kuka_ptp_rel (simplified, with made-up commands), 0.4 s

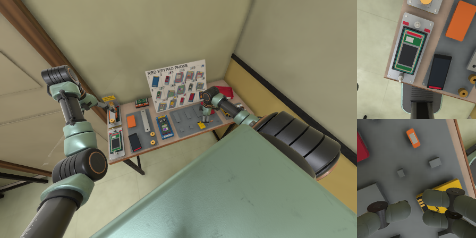R joints -3 43 95 43 -90 -142, 405 -461 42, 0 0 -100, -82 57 0, 11, tips 0 -14 130, 12 14 131, -12 13 131. L joints 52 -18 63 -12 -116 99, 625 88 245, 0 0 -100, 0 -100 0, 126, tips 0 75 145, 12 -74 147, -12 -74 147. Torso joints 823. Base. Head -35 55. Camera 113 -43 735, 46 -32 -82, -57 -82 0

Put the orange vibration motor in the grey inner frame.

R: PTP_REL {A1 -7.48, A2 9.16, A3 -1.64, A4 9.01, A5 9.01, A6 -11.80}
L: PTP_REL {A1 0.09, A2 0.11, A3 -0.21, A4 0.14, A5 0.09, A6 0.01}
